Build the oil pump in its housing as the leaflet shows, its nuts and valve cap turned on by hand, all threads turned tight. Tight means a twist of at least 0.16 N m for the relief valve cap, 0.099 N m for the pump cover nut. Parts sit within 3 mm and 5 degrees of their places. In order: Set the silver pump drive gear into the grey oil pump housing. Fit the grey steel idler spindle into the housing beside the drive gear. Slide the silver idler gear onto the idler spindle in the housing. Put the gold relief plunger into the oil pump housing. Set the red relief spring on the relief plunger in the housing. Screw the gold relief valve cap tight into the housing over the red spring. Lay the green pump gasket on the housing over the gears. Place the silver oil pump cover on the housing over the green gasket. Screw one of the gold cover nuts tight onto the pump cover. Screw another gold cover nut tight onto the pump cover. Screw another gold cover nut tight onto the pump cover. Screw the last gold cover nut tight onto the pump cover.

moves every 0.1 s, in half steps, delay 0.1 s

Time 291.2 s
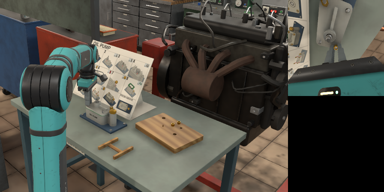C526 R445675579500600500467500406012

R500500498500638500500
R500500498500638500500
R500500498500638500500
R500500498500638500500
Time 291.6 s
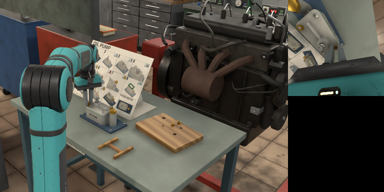C526 R445675579500600499409499459012

R500500498500638500500
R500500498500638500500
R500500498500638498500
R500500498500640498500
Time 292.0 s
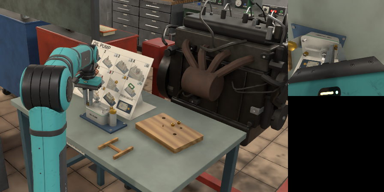C526 R445675579499600500407499537012

R500500498500640498500
R500500498500638498500
R500500498500638500500
R500500498500638500500
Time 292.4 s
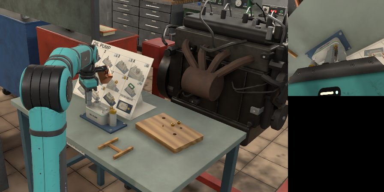C526 R445675579500600500463500593012

R500500498500638500500
R500500498498638500500
R500500498498638500500
R500500498498638500500
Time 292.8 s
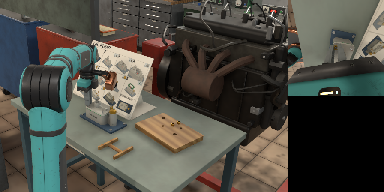C526 R445675579500600500542500591012

R500500498500638500500
R500500498500638500500
R500500498500610500500
R500500498500568502500
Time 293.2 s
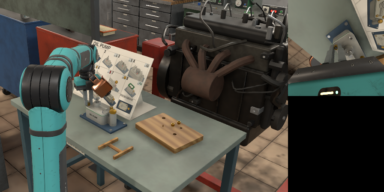C526 R445675579500600500594500533012

hold
hold
hold
R500498498500500500510
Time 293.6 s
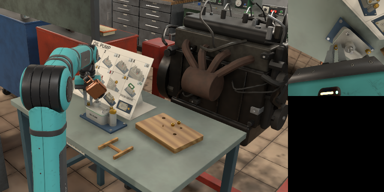C526 R445675579500600500599500514012

R500498498500500500505
hold
R501498496500472500500
R501498496500426500500
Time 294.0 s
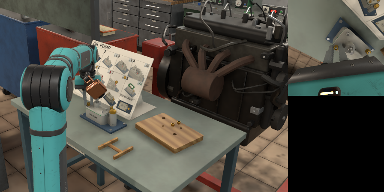C526 R445675580500600500599500514017

R501498496500386500500
R498496498500366498500
R498496498502360498500
R498496498502358498500
